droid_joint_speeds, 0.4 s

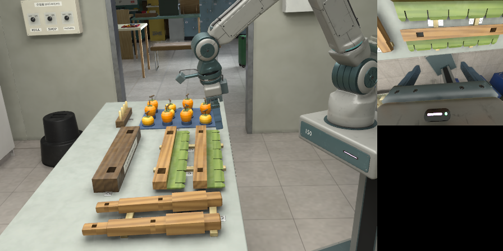R joints -9 28 -21 103 4 60 8, 513 -72 188, -18 -7 -98, -34 -93 13, 104. Torso joints 583. Base. Camera 955 916 581, -31 -88 -36, -94 35 -5

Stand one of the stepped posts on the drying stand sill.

[-0.10, 0.49, 0.07, -0.64, 0.19, 0.12, 0.12, 0.48, 0.001, 0.000, 0.000, 0.000]
